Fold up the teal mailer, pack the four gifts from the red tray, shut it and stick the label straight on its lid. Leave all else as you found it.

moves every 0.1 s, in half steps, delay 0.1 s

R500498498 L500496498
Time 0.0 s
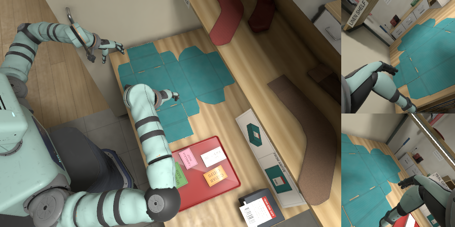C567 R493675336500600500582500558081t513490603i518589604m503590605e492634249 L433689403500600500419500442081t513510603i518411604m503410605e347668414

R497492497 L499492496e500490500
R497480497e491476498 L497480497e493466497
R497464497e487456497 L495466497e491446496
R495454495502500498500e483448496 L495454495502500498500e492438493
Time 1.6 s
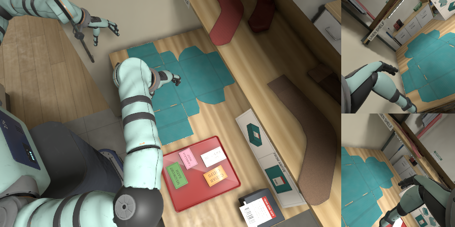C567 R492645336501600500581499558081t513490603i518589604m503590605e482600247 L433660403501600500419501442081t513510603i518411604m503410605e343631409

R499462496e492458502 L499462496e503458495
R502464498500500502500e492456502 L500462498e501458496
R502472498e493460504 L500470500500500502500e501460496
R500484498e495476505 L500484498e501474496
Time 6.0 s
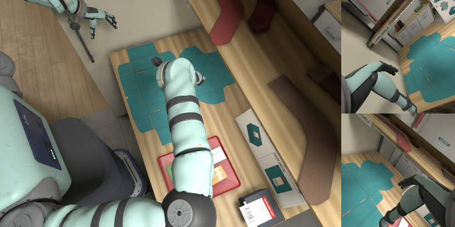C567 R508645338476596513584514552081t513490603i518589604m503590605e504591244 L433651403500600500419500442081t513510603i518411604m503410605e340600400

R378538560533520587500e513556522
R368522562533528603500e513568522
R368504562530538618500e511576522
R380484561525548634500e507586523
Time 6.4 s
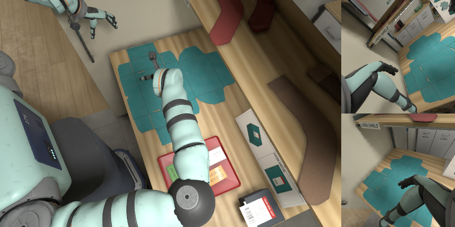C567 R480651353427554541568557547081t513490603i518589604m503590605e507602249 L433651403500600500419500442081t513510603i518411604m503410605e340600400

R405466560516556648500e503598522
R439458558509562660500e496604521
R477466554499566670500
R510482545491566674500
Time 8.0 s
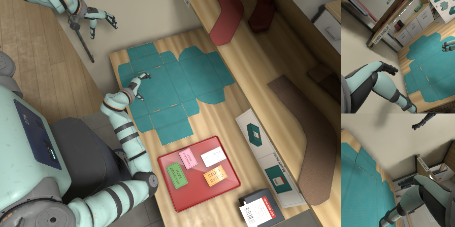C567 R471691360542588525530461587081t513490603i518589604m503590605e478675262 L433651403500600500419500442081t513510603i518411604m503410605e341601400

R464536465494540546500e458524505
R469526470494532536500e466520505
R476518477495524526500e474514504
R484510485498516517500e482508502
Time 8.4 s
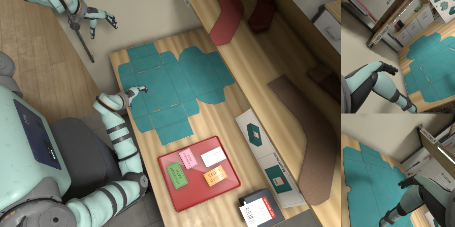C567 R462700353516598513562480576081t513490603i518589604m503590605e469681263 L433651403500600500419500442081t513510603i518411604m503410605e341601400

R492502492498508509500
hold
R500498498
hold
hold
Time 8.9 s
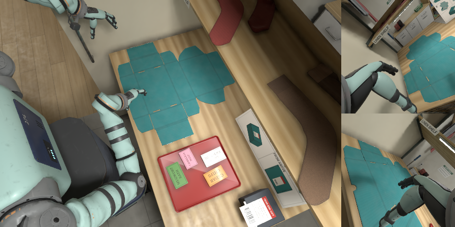C567 R461701352511599511568485572081t513490603i518589604m503590605e466683263 L433651403500600500419500442081t513510603i518411604m503410605e341601401

hold
hold
R499494494
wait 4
Le498512502
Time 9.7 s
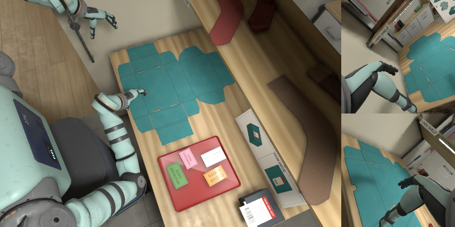C567 R461701351511599511567485572081t513490603i518589604m503590605e466683263 L433651403500600500419500442081t513510603i518411604m503410605e341601400

Le499526506
Le500534508
Le505548511
Le505564513
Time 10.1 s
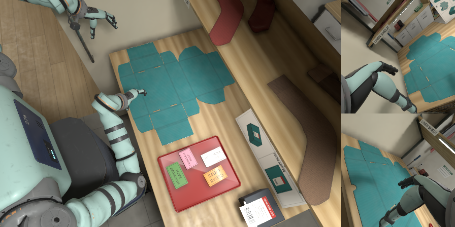C567 R461700351511599511567485572081t513490603i518589604m503590605e466683263 L433651403500600500419500442081t513510603i518411604m503410605e341605402

Le511582514
Le519594512
Le522594507
Le523580503
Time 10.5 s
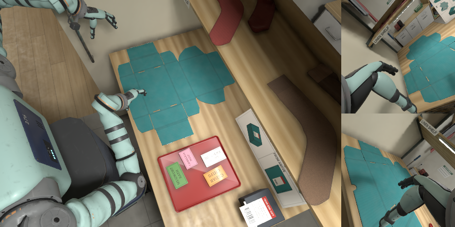C567 R461701351511599511567485572081t513490603i518589604m503590605e466683263 L433651403500600499419500442081t513510603i518411604m503410605e343622404

hold
R499498496
hold
hold
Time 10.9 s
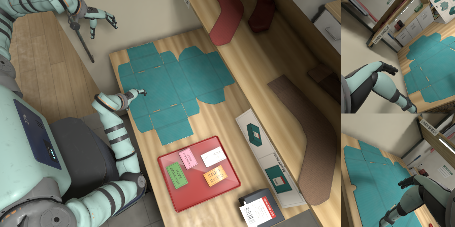C567 R461701351511599511567485572081t513490603i518589604m503590605e466683263 L433651403500600500419500442081t513510603i518411604m503410605e346632405

hold
Rm500497500
Ri498500500m500480498
Ri496500500m500457483
Ri496500500m501452463
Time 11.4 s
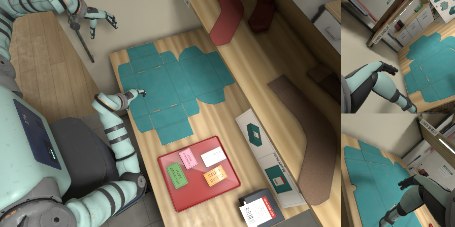C567 R461700351511599511567485572081t513490603i517589604m503578605e466683263 L433651403500600500419500442081t513510603i518411604m503410605e346632405

Ri497500500m502469462
Rm502487475
hold
Rm500499495
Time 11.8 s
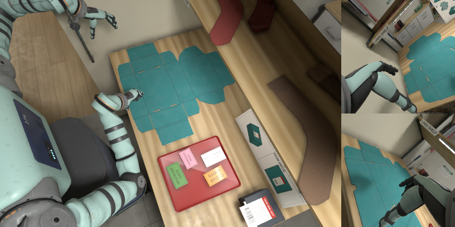C567 R461700351511599511567485572061t513489603i513589604m505537566e466683263 L433651403500600500419500442081t513510603i518411604m503410605e346632405

R498498498t500501500i500499500 L502498498
R484518510t500507501i500493501 L520520498500512500500
R464544524500500502500t500510499i499489496 L543548499500528500500e538576496
R458556532t500513494i500485489e486494528 L556564502502534500500e549592489
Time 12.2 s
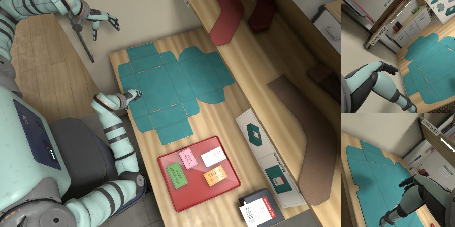C567 R458704353511599511568485572055t513493604i513584605m505537562e465683264 L436655403500600499415500447081t513510603i518411604m503410605e347634405

R462556531500498502500t500513488i500487487e499482533 L560566503502536500500e548584483
R472552523t500511489i500494494e511476530 L560566501500536500500e547574479
R483550514t500509498i500493499m500500499e514476526 L557566500500536498500
R493546506t500500497i500499498m500499500e515480521 L557564498502536498500
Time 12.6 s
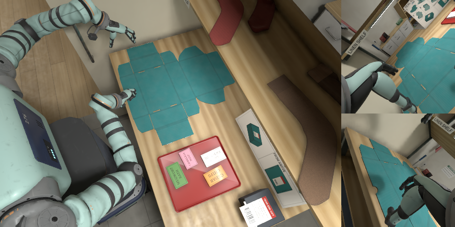C567 R451717360510599510567486573032t513509594i513570594m505537562e464680270 L449670404499600499404499472081t513510603i518411604m503410605e358652402

R500542500t500503499i500498499e516480515 L559564499502536498500
R503526497t500510496i501491497m500500498e510486510 L560566501502536500500
R502506498t500498498i500502499m500501500 L558566502502534500500
Rt500497498i500503499m500500501 L558566502502534498500
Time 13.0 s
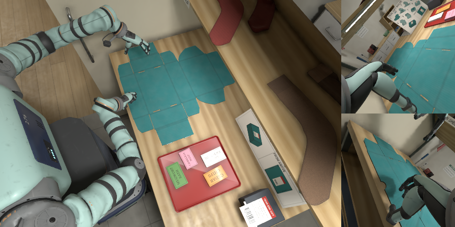C567 R451725361510599511567486573022t513515592i513563592m505536561e467676273 L462685405499600499400499499081t513510603i518411604m503410605e370663397

L558564502502536498500
L558564502502536500500
R500498498 L556564502502534500500
L548564502502530498500
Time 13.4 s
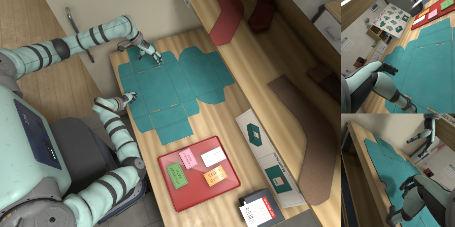C567 R451725361509599511567486573030t513510591i513568592m505536563e467676273 L475701405499600500404499526081t513510603i518411604m503410605e384667392

L539564502502522498500
L523564501502514500500
L508562500502506500500
L502554500
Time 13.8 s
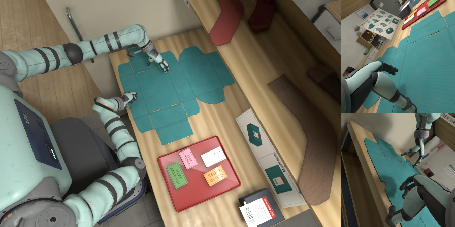C567 R451725361509599511567486573030t513510591i513568592m505536563e467676273 L483716406499600500409500541081t513510603i518411604m503410605e396668387

L500540498
L499528496
L500520498
L498516498
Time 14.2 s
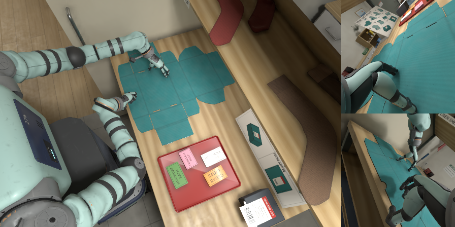C567 R451725361509599511567486573030t513510591i513568592m505536563e467676273 L483724406501600500409501540081t513510603i518411604m504411605e399669384

L498514498
hold
hold
Lm500499502
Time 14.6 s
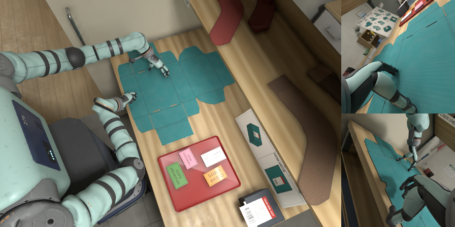C567 R450725360510599511567486573030t513510591i513568592m505536563e467676273 L483724406502600500409502540081t513511603i518411604m504411604e400669384

hold
Lm499499502
R502498502
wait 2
Lm499498502
Le504490507
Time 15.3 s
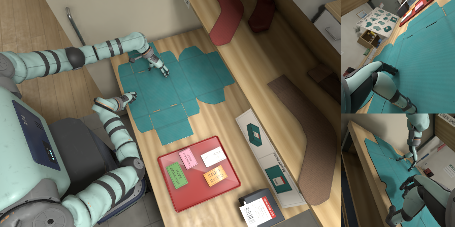C567 R450725361510599511567486573030t513510591i513568592m505536563e467676273 L483724406503600500409503540081t513511603i518411604m504411605e399670384

L500514498e499476523
Le501466531
R504498499 Lm499497501e503462530
Lm499497501e508460527
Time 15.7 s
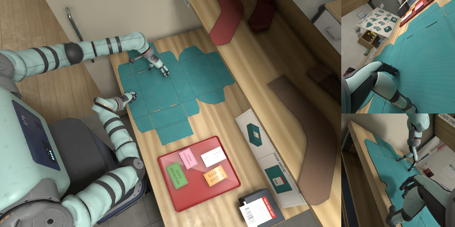C567 R450725361510599511567486573030t513510591i513568592m505536563e467676273 L483724406503600500409503540081t513511603i518411604m504411606e398665388

Le513460522
Lt501499500m499496500e516460517
Le519460514
Le523462511
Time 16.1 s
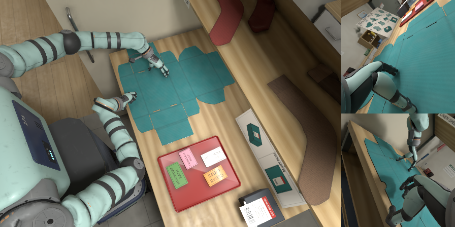C567 R451725361510599511567486573030t513510591i513568592m505536563e467676273 L483724406503600500409503540081t513511603i518411604m504412606e398657395

Lm499496501e526462507
Le527466502
Lm498496501
hold
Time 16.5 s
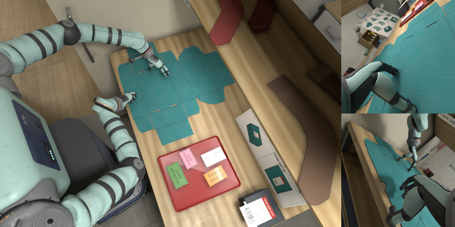C567 R451725361510599511567486573030t513510591i513568592m505536563e467676273 L483724406503600500409503540081t513511603i518411604m504411606e401648398

hold
Lt500499500
R504502501 L499516496m497496500
R507512503e504492507 L499518496
R511518502e506490509 Lt500499500
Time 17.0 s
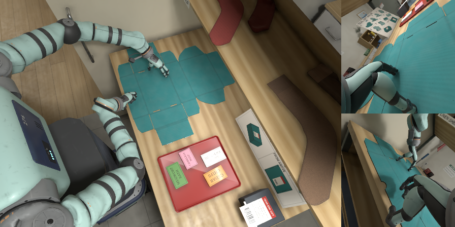C567 R451725361510599511567486573030t513510591i513568592m505536563e467676273 L483724406503600500409503540081t513510603i518411604m504410605e401647398

R513510503e506492507 Lt500498500
R513504503 L502518498
R515504505 Lt501497500
R515504503502500498500 Lt501496501
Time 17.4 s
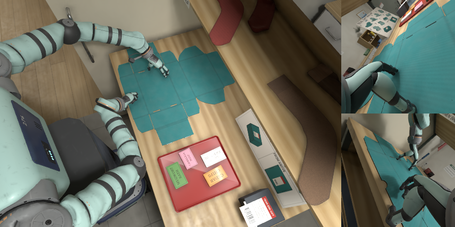C567 R452727361509599511567486573030t513510591i513568592m505536563e468674275 L482724406503600500409503541081t513510603i518411604m503409605e401647398

R511500502512500487500
R508496498524500478500t499500500 Lt501496501
R505496497527500476500 Lm498498501
R503496497527500474500
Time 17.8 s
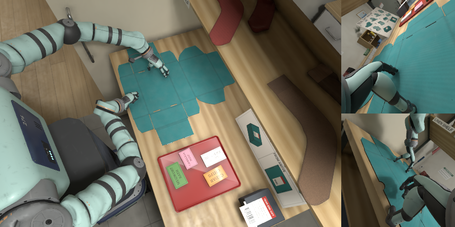C567 R453726362518597519565474571030t513510591i513568592m505536563e468675273 L483724406503600500409502541081t513510602i518411604m503409605e401647398

R503494497527500474500e490512492 Lm498499501
R503494497529500473500
R505492497529500475500
R505490497527500476500t499501500 Lm499500501
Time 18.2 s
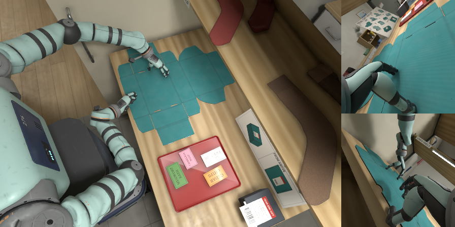C567 R453723361535586538558448563030t513509591i513568592m505536563e466678271 L483724406503600500409502540081t513509603i518411604m503409605e401647398

R506488499527500476500
R508482500523500476500e483514489 Lm499501501
R513474501515500486500e496508491
R515468503e512496497
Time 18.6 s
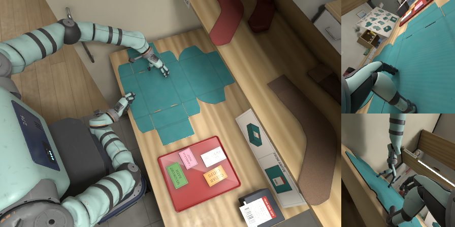C567 R454720361549570553547428552029t512510591i513568592m505536563e463681269 L483724406502600500409502540081t513509603i518411604m503409605e401647398

R520466506500500500500t501500500 Lm499502501
R527468510493500506500
R534474513487500513500
R540480516480502519500 Lt499496500m499502502
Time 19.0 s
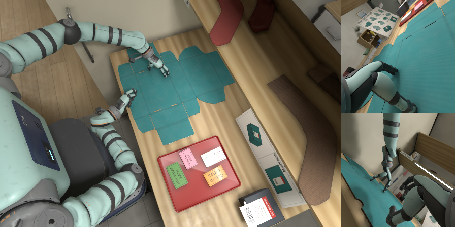C567 R457713363549570553547428551029t512510591i513568592m505536563e467679269 L483724406502600500409502540081t514509603i518411604m503409604e402647398

R543486517476502522500
R543490519475500524500e532468515
R552492521473498524500e535460519 Lm498503502
R559494524476498522500e531460518
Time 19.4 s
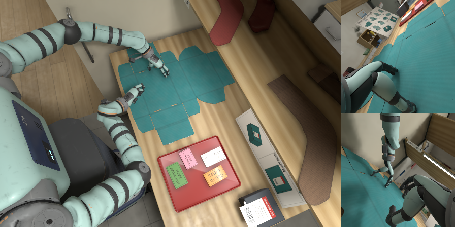C567 R466710366537584539558446562029t513510591i513568592m505536563e473674271 L483724406502600500409502540081t513508602i518411604m504409605e402647398

R561500525487500515500e524466517
R556506522493502508500e518474515
R540506514e510484508
R520504498
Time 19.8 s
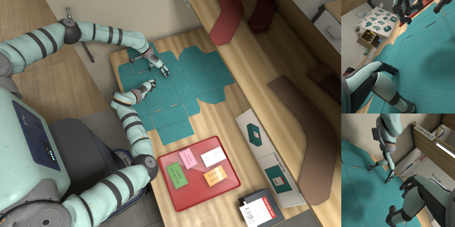C567 R477711371526592528563461567029t513510591i513568592m505536563e479666274 L483724406502600500409502540081t513508602i518411604m503410605e401647398

R502502465498498502500
R494502438497496503500 Lm498503503
R492500428497496503500
R492500426
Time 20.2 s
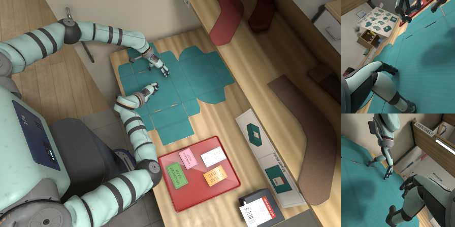C567 R479711364525593527562463569029t513510591i513568592m505536563e482668268 L483724406502600500409502541081t513508602i518411604m503410605e401647398

R492502428497498503500
R494506434495500505500
R495512440495502505500 Lm499503501
R495516442493504506500
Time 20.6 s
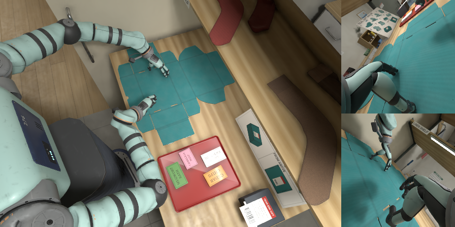C567 R476712349522594526562466571029t513510591i513568592m505536563e486672254 L483724406503600500409503540081t513507602i518411604m503410606e401647398

R496518446493506506500
R498518453495506505500
R501510475497504503500
R501502494
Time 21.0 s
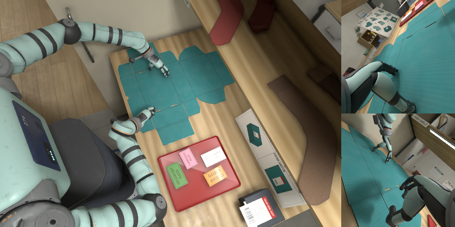C567 R475716336520596521566471570029t513510591i513568592m505536563e485675244 L483724406503600500409502540081t513507602i518411604m503410605e401647398

hold
hold
hold
hold
R505500503
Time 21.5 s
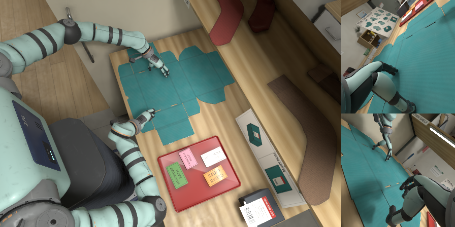C567 R475716335519596520566472569029t513510591i513568592m505536563e485676244 L483724406503600500409502540081t513507602i518411604m503410605e401647398

hold
R503500503
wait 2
Lt500499501m499503501
hold
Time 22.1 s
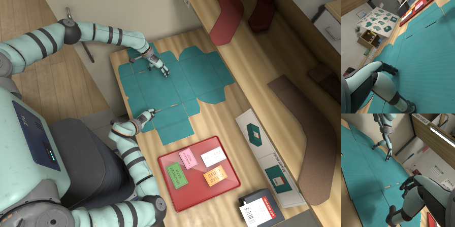C567 R475716336520596520566472569029t513510591i513568592m505536563e485676244 L483724406503600500409502540081t513507602i518411604m503410605e401647398

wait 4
Lt501498500
Lm499501502
hold
hold
hold
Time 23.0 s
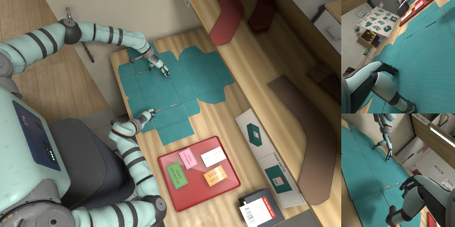C567 R475716336519596520566472569029t513510591i513568592m505536563e485676244 L483724406502600500409502540081t513508603i518411604m504410605e402647398

hold
hold
hold
hold
hold
hold
hold
hold
Lm498501502
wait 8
R472504531497500505500e486504538
R444508562492498508500e465510573
R434508574490498508500e451512583 Lm499501502
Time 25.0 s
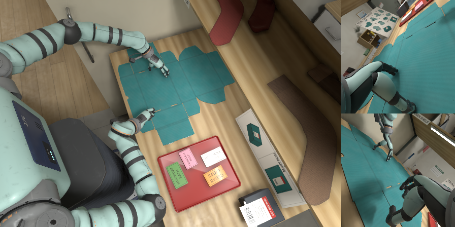C567 R473717338518596520567473570029t513510591i513568592m505536563e484676247 L483724406503600500409502541081t513507603i518411604m503410605e401647398

R432508572492498508500e446508581
R432510570493498508500e446500580
R441512566493498508500
R465522547495498505500
